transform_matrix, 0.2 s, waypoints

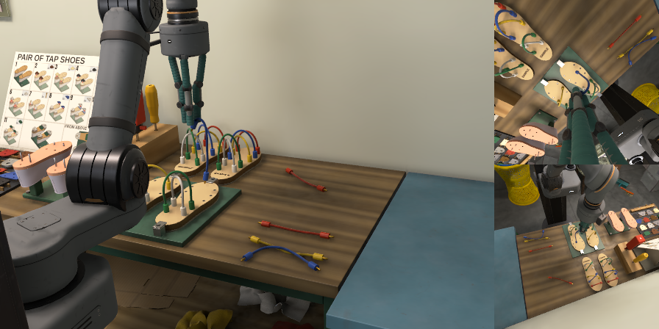R 579 28 203, -6 -2 -100, -9 -100 2, 14. Base. Camera -460 -629 598, 82 42 -39, 43 -90 -6
matrix: 0.994 -0.090 -0.065 0.579 -0.091 -0.996 -0.018 0.028 -0.063 0.023 -0.998 0.203; gripper: 0.014
base: 0.000 0.000 0.000

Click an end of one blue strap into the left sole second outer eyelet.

matrix: 0.994 -0.091 -0.063 0.578 -0.092 -0.996 -0.014 0.027 -0.062 0.020 -0.998 0.203; gripper: 0.000
